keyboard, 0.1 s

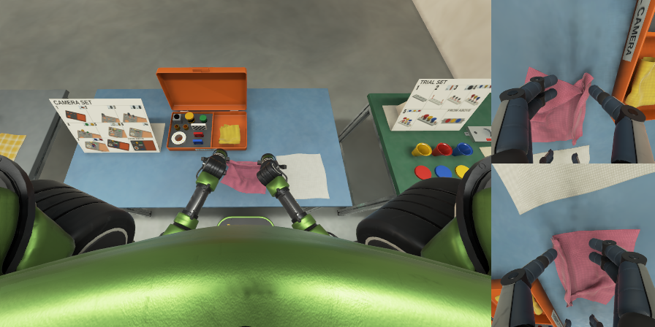R 99 894 316, 0 99 12, -11 12 -99, 48, tips 0 -33 146, 12 32 147, -12 32 147. L -113 891 340, 2 99 13, 7 -13 99, 47, tips 0 33 146, 12 -31 147, -12 -32 147. Base. Head 0 69. Camera 953, 0 93 36, 100 0 0

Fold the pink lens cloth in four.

R> a1 s10 k2 L> a2 s4 k1 z2 thumb 0 1 0
